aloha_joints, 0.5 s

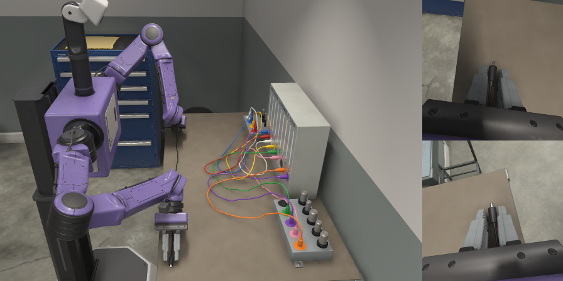R joints 94 86 65 134 -74 -145 19, 341 -450 868, -3 -71 -71, -100 4 0, 20. L joints 139 27 18 135 -68 -90 15, 359 344 868, 8 70 -71, 99 -12 0, 21. Torso joints 700. Base. Camera 382 -1207 1684, 8 87 -50, 100 -8 2
[2.420, 0.464, 0.322, 2.364, -1.194, -1.579, 0.255, 0.22, 1.648, 1.494, 1.141, 2.343, -1.289, -2.534, 0.327, 0.22, 0.700, 0.000, 0.000, 0.000]

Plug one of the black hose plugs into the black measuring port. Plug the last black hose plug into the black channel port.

[2.429, 0.466, 0.327, 2.363, -1.181, -1.580, 0.243, 0.00, 1.657, 1.494, 1.146, 2.344, -1.269, -2.542, 0.332, 0.00, 0.700, 0.000, 0.000, 0.000]
